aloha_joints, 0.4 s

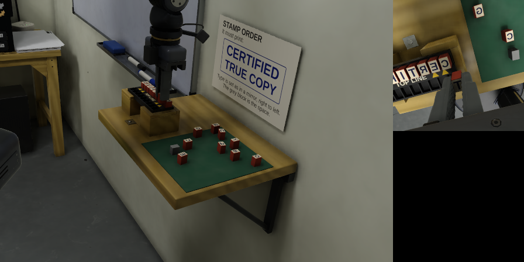R joints 48 40 87 0 54 5, 367 -342 933, -1 0 -100, -80 -60 1, 12. Torso joints 528. Base. Camera -500 -464 1304, 88 3 -47, 9 -99 9
[0.837, 0.694, 1.520, -0.007, 0.934, 0.092, 0.11, 0.528, 0.000, 0.000, 0.000]

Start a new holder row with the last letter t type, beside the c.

[0.808, 0.680, 1.548, -0.005, 0.922, 0.129, 0.00, 0.528, 0.000, 0.000, 0.000]
